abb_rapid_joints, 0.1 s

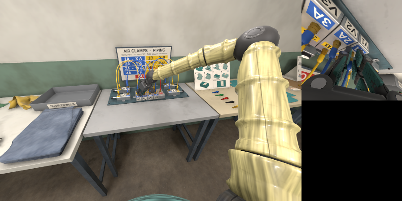R joints 134 36 35 103 -78 -26 30, 875 -177 78, 55 29 -79, -45 89 1, 13. Torso joints 444. Base. Head -18 34. Camera 133 -28 511, 78 -26 -57, -32 -95 0
MoveAbsJ [133.5,35.6,35.3,102.6,-77.8,-25.7,30.0], vmax, fine, tool0;
g_MoveTo 12.6;
Set_torso [444.2];
Set_base [0.0,0.0,0.0];
Set_head [-18.4,34.4];

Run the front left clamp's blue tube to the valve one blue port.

MoveAbsJ [133.2,35.6,35.2,102.6,-77.3,-26.2,29.5], vmax, fine, tool0;
g_MoveTo 0.0;
